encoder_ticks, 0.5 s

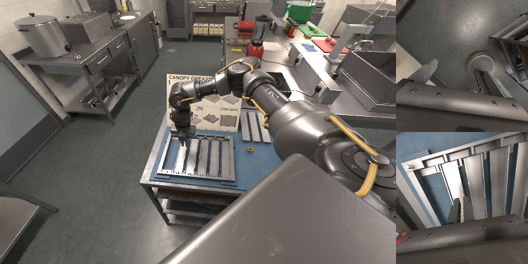R joints 84 31 -108 86 -69 -4 6, 549 -267 73, 1 -1 -100, -66 -75 0, 8. L joints -28 125 23 116 -68 23 136, 418 476 325, 0 0 -100, 0 -100 0, 110. Torso joints 905. Base. Head -35 48. Camera 115 -44 699, 55 -38 -74, -57 -82 0
3005,2404,817,3027,1268,2002,2118,8,1727,3466,2313,3366,1278,2307,3591,110,905,0,0,2048,1649,2594

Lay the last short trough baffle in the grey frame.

3002,2612,802,3243,1279,1933,2110,14,1724,3464,2313,3366,1280,2303,3591,110,907,0,0,2048,1650,2594
